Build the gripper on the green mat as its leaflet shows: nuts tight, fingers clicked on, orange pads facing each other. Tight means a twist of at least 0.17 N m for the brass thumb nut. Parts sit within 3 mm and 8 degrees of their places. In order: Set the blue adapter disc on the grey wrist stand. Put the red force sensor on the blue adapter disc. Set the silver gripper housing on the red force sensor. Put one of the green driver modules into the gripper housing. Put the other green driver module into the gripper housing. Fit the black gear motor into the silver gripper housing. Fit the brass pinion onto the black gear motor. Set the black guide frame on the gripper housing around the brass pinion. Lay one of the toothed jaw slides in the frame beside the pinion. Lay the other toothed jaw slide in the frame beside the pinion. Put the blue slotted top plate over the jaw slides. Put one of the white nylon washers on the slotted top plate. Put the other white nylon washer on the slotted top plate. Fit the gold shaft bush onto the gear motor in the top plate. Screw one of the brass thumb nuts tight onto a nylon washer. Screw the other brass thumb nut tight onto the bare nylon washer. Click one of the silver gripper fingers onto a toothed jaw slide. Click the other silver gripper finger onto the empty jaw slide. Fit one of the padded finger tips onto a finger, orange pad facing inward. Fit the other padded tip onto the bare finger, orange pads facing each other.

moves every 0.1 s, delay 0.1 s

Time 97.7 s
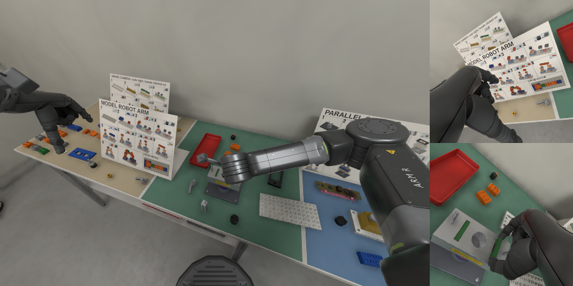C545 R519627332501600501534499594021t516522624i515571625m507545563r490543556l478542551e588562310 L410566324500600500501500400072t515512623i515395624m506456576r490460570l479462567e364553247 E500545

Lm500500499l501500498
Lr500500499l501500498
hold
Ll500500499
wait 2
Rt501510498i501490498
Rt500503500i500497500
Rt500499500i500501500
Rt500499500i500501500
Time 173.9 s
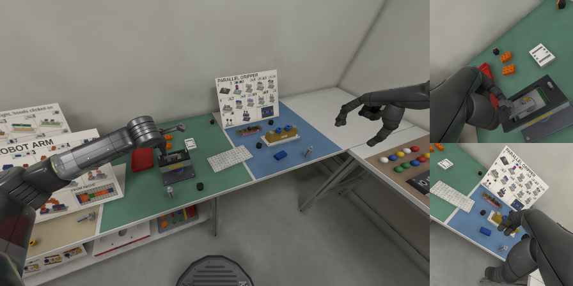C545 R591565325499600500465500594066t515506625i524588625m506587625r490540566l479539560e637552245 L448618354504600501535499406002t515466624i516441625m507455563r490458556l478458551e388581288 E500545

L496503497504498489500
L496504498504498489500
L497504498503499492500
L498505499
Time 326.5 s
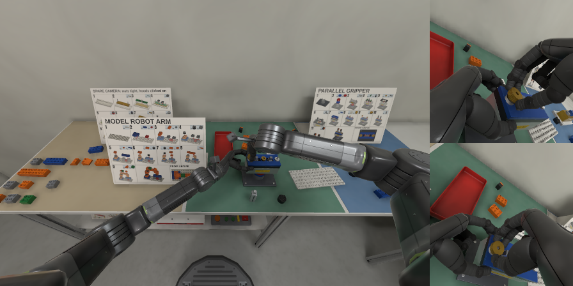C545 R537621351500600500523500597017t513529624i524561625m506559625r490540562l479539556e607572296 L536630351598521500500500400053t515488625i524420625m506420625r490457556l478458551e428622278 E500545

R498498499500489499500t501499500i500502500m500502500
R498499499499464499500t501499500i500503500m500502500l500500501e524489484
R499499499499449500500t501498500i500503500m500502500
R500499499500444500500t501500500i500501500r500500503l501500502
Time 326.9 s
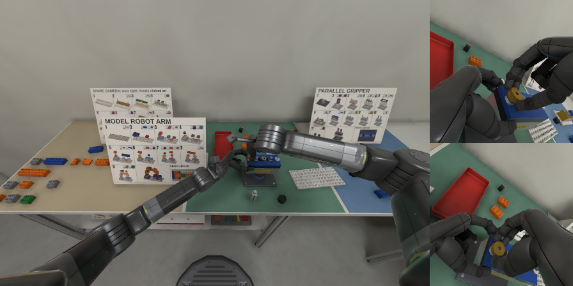C545 R536621351501600499502500600022t513526624i524563625m506562625r490540563l478539557e607572296 L536630351598521500500500400053t515488625i524420625m506420625r490457556l478458551e429622278 E500545

R500499499501447501500t502503500i500495500e522485481
R499498499501452501500t502502500i500495500
R499498500501459501500i500495500
R499498500500476501500t500505499i499499499m500499500e502493499
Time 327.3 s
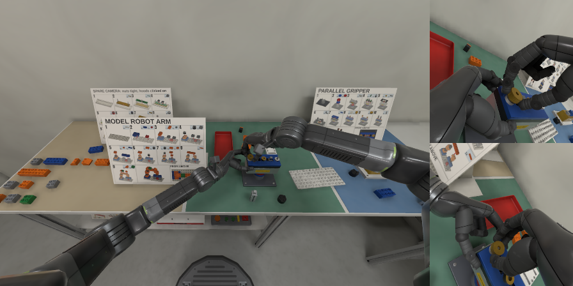C545 R536621351501600500438500579021t515527625i524562626m506563625r490540566l479539559e616567289 L536630351598521500500500400053t515488625i524420625m506420625r490457556l478458551e428622278 E500545

R500499500500496501500t499511497i499497498m500496498r500500498l500500499
R500499499500519500500t499517496i499494498m500494498r500500497l500500497e499508499 Lt500486499i499510499m501506500
R499499499500536500500t499516496i499493498
R498499499500547500500t500514496m500495498r500500497
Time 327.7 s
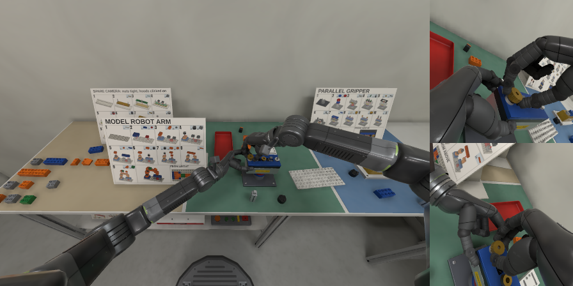C545 R537621351500600500440500580017t515529624i524562625m506561625r490540564l479539557e617566288 L536631351598521500500500400053t515488625i524420625m507420626r490457556l478458551e428622278 E500545

R499499500500552499500i498493498m500494498r500500497l501501498
R499498500500555499500t503513496l501501498
R499498500500556499500r500500498
R499498499501541499500t501507499i500497499m500498499
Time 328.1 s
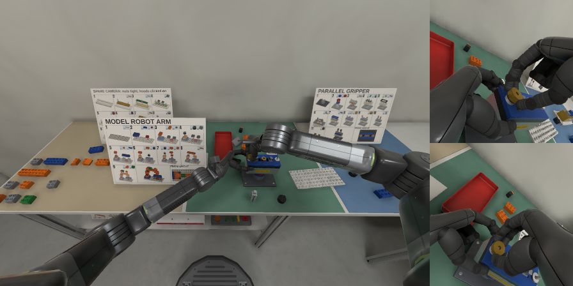C545 R537621351500600500506500600017t513529624i524561625m506561625r490540561l479540555e610572294 L536631351598521500500500400053t515488625i524420625m507420626r490457556l478458551e429622278 E500545

R499498499501518499500t500501500i500501500m500501500r500500501l500499501
R499499499500489499500t500499500i500502500e507493497
R499499499499465499500i500503500m500502500
R500499499499450500500t501499500i500503500m500503500
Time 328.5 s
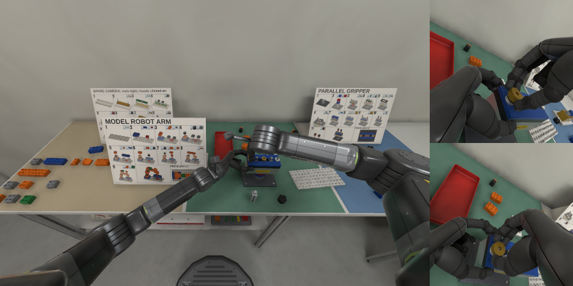C545 R537621351500600500519500598021t513527625i524562625m506562625r490540562l479539556e605574298 L537630351598521500500500400053t515488625i524420625m507420626r490457556l478458551e429622277 E500545

R500499499500445500500t501501500i500501500m500501500r500500503l500500503
R500499499501446501500t502502500i500496500r500500504l500500504e523483481
R499498499501451501500m500501500
R499498500500458501500i500495500
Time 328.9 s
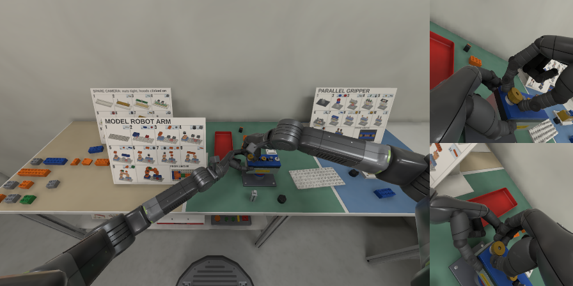C545 R536621351501600500451500587022t515527625i524562625m506564625r491540565l479539559e615569290 L536630351598521500500500400053t515488625i524420625m507420626r490457556l478458551e428622278 E500545

R499498500500475501500t500506499i499499499m500499500
R500499499500496501500t500511497i499497498m500496499r500500498l500500498
R500499498500520500500t500517496i499495498m500493498r500500497e499508499
R499499499500537500500i499493498l501500497
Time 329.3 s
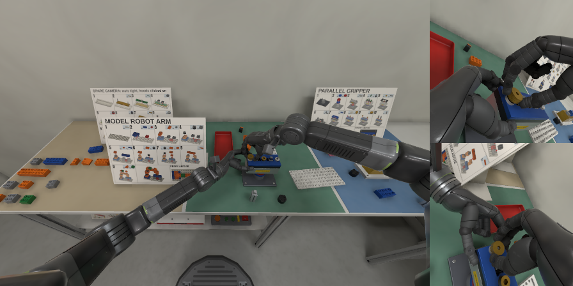C545 R537621351500600500431500573019t516529624i524562625m506563624r490540565l479539559e617566288 L536630351598521500500500400053t515488625i524420625m507420626r490457556l478458551e429622278 E500545

R498499500500548500500i498492498r500500497l501501497
R498498500500553500500m500495498r500500497
R499499500500555499500l500500498
R499498500501556499500t502513496i499494498r500500498l500500498
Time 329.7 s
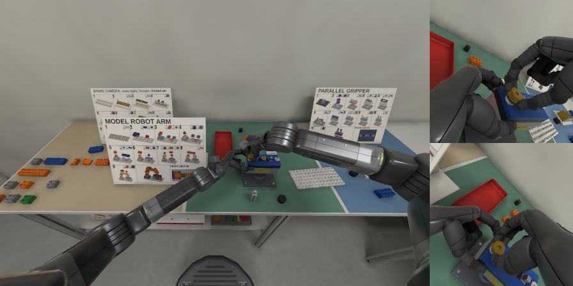C545 R536621351499600499488501599017t514530624i523562625m506562624r491540561l479540555e613571291 L536630351598521500500500400053t515488625i524420625m507420626r490457556l478458551e428622278 E500545

R499498500501539499500t501506498i500497499m500498499r500500499l500500499
R499498499501516499500t501500500i500501500m500501500r500500501l500500501
R499499499500486499500t501499500i500502500 Lt501485498m499506498
R499499499499463499500t501499500i500503500m500502500
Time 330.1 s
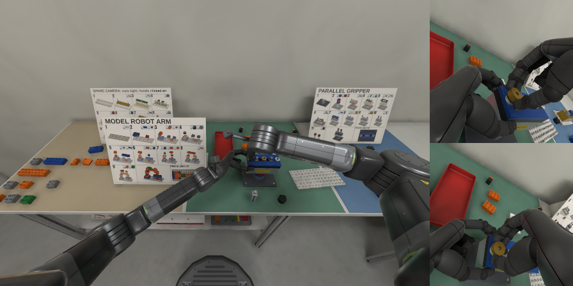C545 R537621351499600501529500596020t513528624i524562625m506563624r491540560l479540555e604575298 L537630351598521500500500400053t515488625i524420625m507420626r490457556l478458551e429622277 E500545

R500499499499448499500t501499500i500503500m500503500e531485477
R500499499500444500500t501502500i500500501m500501501r499500505l500499504
R500499499501447501500i500496500m500497501e522483482
R499498499501452501500t501502500i500495500
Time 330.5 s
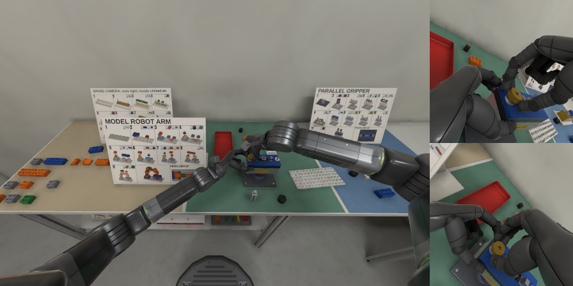C545 R536621351501600499463501593023t514527625i524564626m506565625r490540564l479539557e613571291 L536630351598521500500500400053t515488625i524420625m506420625r490457556l478458551e428622278 E500545

R499498500500460501500i500494500m500495500
R499498500500478501500t500504499i500498499m500499499
R499499499500499501500t500510498i499496498m500498499r500501499
R499499498500522500500t500515496i499494497m500497498r500500497l501500497e499508499
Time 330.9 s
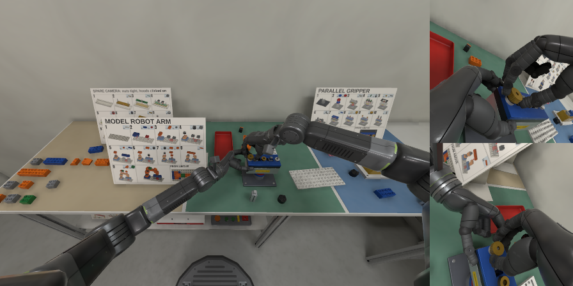C545 R536621351500600500428500569020t515527625i524562626m506561625r490540566l478539559e617567288 L536630351598521500500500400053t515488625i524420625m506420625r490457556l478458551e429622277 E500545

R499499498500538500500t500513497i499494498
R499499499500549500500t502512497i499493498r500500497l501501497
R499498500500554500500t503513497m499494498r500500497l501501497
R498498500500556499500t504514496i498492498
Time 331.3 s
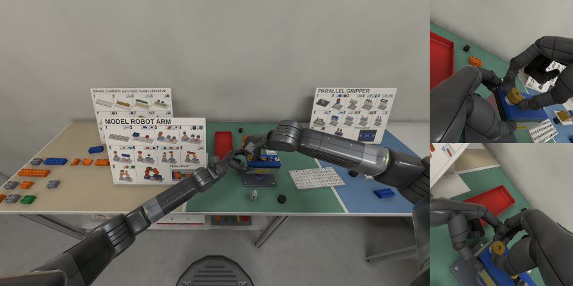C545 R537621351500600499472500596018t513529624i525562625m507562625r490540562l479539556e615571289 L536631351598521500500500400053t515488625i524420625m506420625r490457556l478458551e428622278 E500545

R498498500501555499500t504515496r500500497l500500498
R498498499501539499500r500501497l500500498
R498498499501519499500l500500498
R499498499500505499500r500501498l500501498
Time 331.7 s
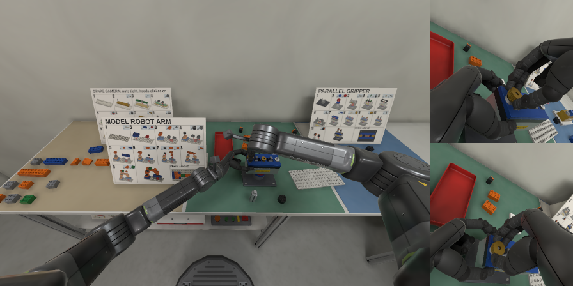C545 R537621351500600500533500594017t514529624i524561626m506561625r490540559l479540553e603577298 L537631351598521500500500400053t515488624i524420625m506420625r490457556l478458551e429622278 E500545

hold
hold
R498498500500497500500t502509498i499495499m500497499
R498499500500491500500t500502500i500499500m500499500e507494497
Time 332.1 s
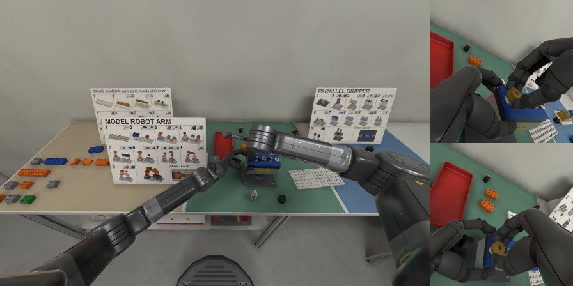C545 R537621351500600500534500594017t514529624i524561626m506561625r490541557l478541552e602577299 L536631351598521500500500400053t515488624i524420625m506420625r490457556l478458551e429622278 E500545

R499499500500474500500t500499500i500501500m500501500
R499499499500457500500t500499500i500502500m500502500
R500499499500447500500t500499500i500503500m500503500
R500498499500445500500t501504499i500496499m501500500r500499509l501498508
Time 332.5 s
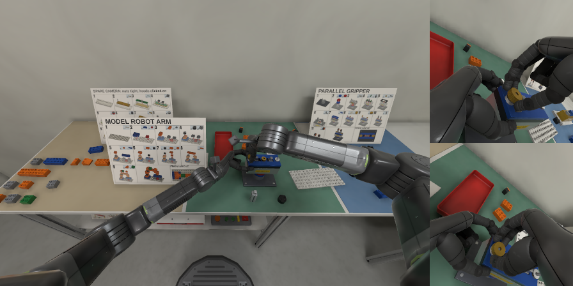C545 R536621351501600500494500600021t515526625i524562626m506563625r490541557l478541552e608574295 L537631351598521500500500400053t515488624i524420625m506420625r490457556l478458551e429622278 E500545

R500498499500449501500i500494499m501500500e520481485
R499498499500454501500t500503500i500494500
R500498500501465501500t500506499i499499500m500499500
R500498500501483501500t500511497i498496498m500496498r500501498l500501499
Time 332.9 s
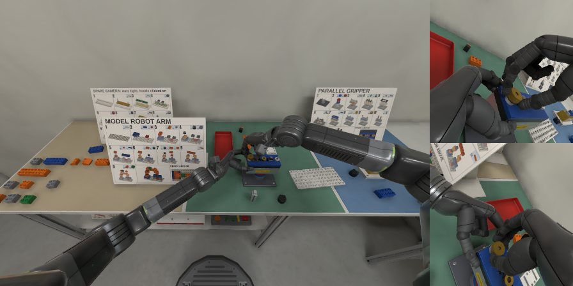C545 R536621351501600500434501575020t516527625i525560626m507563625r490540566l479539560e616568289 L536630351598521500500500400053t515488624i524420625m506420625r490457556l478458551e428622278 E500545

R500499499500506501500t500517495i498494497m499494497r500500497l500500497
R500499499500528500500i499493497r500500497l501500497e497511500
R499499499500542500500i499492497r500500497l501500497
R499498500500551500500t501513497i499493498m500496499r500500497
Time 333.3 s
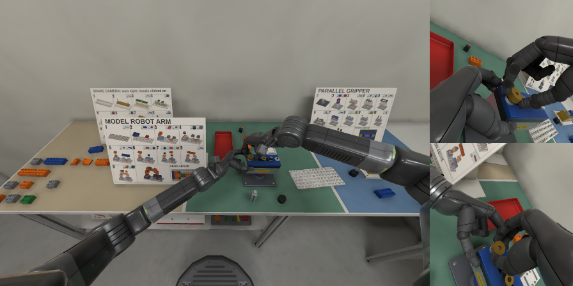C545 R536621351500600500445500584017t514529624i524561625m506561624r490540563l479539557e616569288 L536630351598521500500500400053t515488624i524420625m506420625r490457556l478458551e428622278 E500545

R499498500500555500500t502514496i498493498m500495499r500500497l500500498
R499498500500556499500t502515496r500500497l500500498
R499498500501551499500t502511498i499495499m500496499r500500498
Rt501503499i500499499m500499499r500500501l500500501
